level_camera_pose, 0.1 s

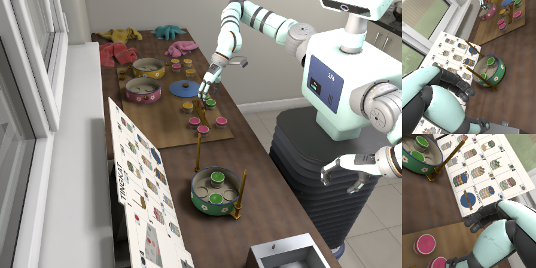R 63 611 1000, -5 100 3, -65 0 -76, 53, tips 13 6 104, 18 72 105, 3 72 106. L 346 522 490, -7 100 5, 86 9 -50, 38, tips 13 -14 104, 18 -65 105, 4 -65 105. Base. Camera 796, 3 62 78, 100 -5 0
R516653500495600503435500424053t500500500i500500500m500500500 L587630373493600505586509450038t500500500i500500500m500500500 B500500500

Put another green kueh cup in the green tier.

R516658513497600502446500416053m499500500 L587630373493600504586509450038
